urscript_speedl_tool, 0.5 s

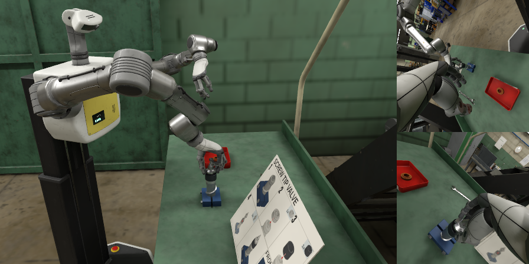R 32 645 1115, 0 100 0, 96 0 30, 35, tips 14 24 135, 26 76 135, 7 75 136, -11 43 71. L 31 448 1469, 45 89 -3, 31 -12 94, 53, tips 13 -16 134, 26 -85 136, 7 -85 135, -11 -44 71. Base. Camera 784, -1 40 92, 100 2 0

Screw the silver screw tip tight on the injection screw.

speedl(in_tool([0.000, 0.000, 0.001, 0.01, 0.00, 0.81]), a=5) # right
rq_move(211) # right
set_thumb([0.004, 0.038, -0.011]) # right
set_index([-0.002, -0.014, -0.004]) # right
set_middle([0.000, -0.011, -0.006]) # right
set_ring([0.000, 0.000, -0.010]) # right
speedl(in_tool([0.000, 0.000, 0.000, 0.00, 0.00, 0.00]), a=5) # left
rq_move(123) # left
set_thumb([0.000, 0.000, 0.000]) # left
set_index([0.000, 0.000, 0.000]) # left
set_middle([0.000, 0.000, 0.000]) # left
set_ring([0.000, 0.000, 0.000]) # left
set_base([0.000, 0.000, 0.000])
